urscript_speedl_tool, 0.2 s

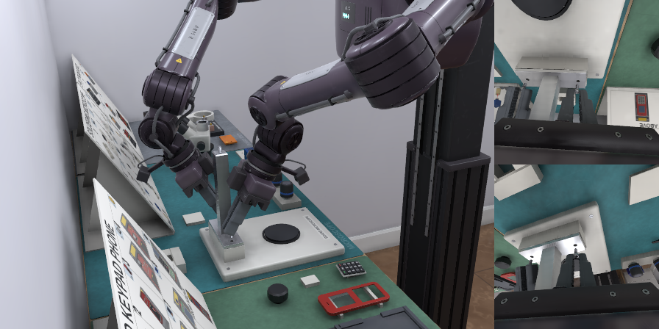R -80 507 973, 50 87 4, -6 -1 100, 8. L -55 507 892, -49 87 -11, 24 1 -97, 8. Base. Camera 595, -2 39 92, 100 4 0

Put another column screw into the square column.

speedl(in_tool([0.003, -0.003, 0.015, 0.00, 0.00, 0.00]), a=5) # right
rq_move(255) # right
speedl(in_tool([0.007, 0.004, 0.011, 0.04, 0.00, -0.02]), a=5) # left
rq_move(255) # left
set_base([0.000, 0.000, 0.00])
